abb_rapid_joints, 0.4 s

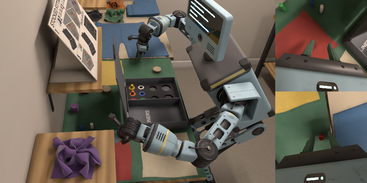R joints 136 78 -95 120 -94 84 -138, 479 -388 29, 21 0 -98, 0 -100 0, 45. L joints 120 52 -68 77 102 -77 -35, 660 314 89, 30 -47 -83, -85 -52 -1, 45. Torso joints 261. Base. Camera 678 1140 1126, -10 -73 -67, -99 10 3
T_ROB_R: MoveAbsJ [136.1,77.7,-94.8,119.6,-93.6,84.4,-137.7], vmax, fine, tool0;
T_ROB_R: g_MoveTo 44.6;
T_ROB_L: MoveAbsJ [119.7,52.5,-68.2,76.9,101.6,-77.5,-35.5], vmax, fine, tool0;
T_ROB_L: g_MoveTo 44.9;
Set_torso [260.7];
Set_base [0.0,0.0,0.0];

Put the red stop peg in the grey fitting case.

T_ROB_R: MoveAbsJ [135.9,77.7,-94.8,119.6,-93.8,84.2,-137.6], vmax, fine, tool0;
T_ROB_L: MoveAbsJ [120.0,48.0,-67.7,69.8,101.7,-78.1,-40.3], vmax, fine, tool0;
Set_base [-0.1,-0.1,0.0];
